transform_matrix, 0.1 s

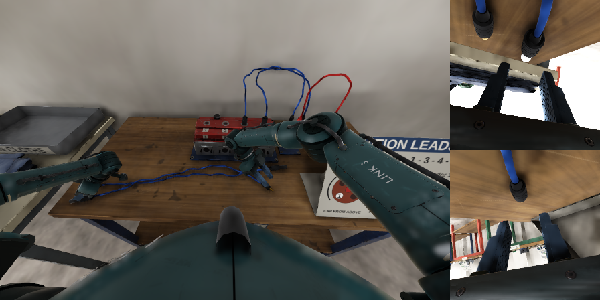R 441 -153 57, -42 -65 -64, 84 -54 1, 34. L 362 556 54, -20 75 -63, -97 -25 1, 37. Base. Head 2 47. Camera 109 3 572, 69 3 -73, 4 -100 0
right matrix: 0.350 0.840 -0.415 0.441 0.533 -0.543 -0.649 -0.153 -0.771 0.006 -0.637 0.057; gripper: 0.034
left matrix: 0.153 -0.968 -0.199 0.362 -0.608 -0.251 0.753 0.556 -0.779 0.006 -0.627 0.054; gripper: 0.037
base: 0.000 0.000 0.000
head: 0.039 0.812

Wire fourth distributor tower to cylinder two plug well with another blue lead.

right matrix: 0.377 0.819 -0.433 0.440 0.519 -0.574 -0.633 -0.153 -0.767 0.014 -0.641 0.036; gripper: 0.031
left matrix: 0.168 -0.962 -0.217 0.360 -0.609 -0.274 0.744 0.559 -0.775 0.007 -0.632 0.034
